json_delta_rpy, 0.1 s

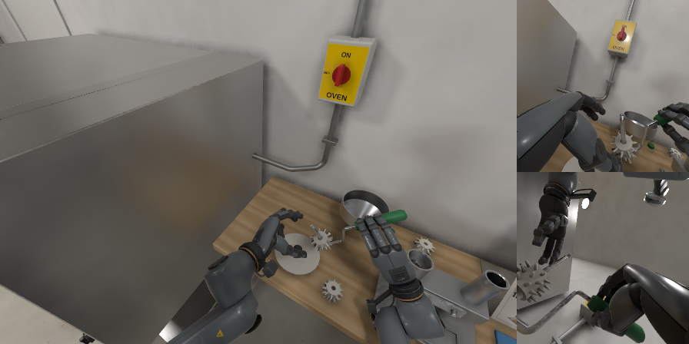R 510 -170 228, 93 35 15, -30 43 86, 19, tips 17 25 124, 25 60 124, 6 60 125, -14 60 121. L 475 -13 189, 38 -77 -51, -92 -26 -29, 79, tips 17 1 124, 28 -95 125, 6 -94 124, -13 -40 67. Base. Camera 134 18 670, 75 16 -64, 21 -98 0

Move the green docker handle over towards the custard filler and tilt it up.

{"right": {"grip": 0.05}, "base": {"forward": 0.0, "left": 0.0, "turn_left": -0.2}}
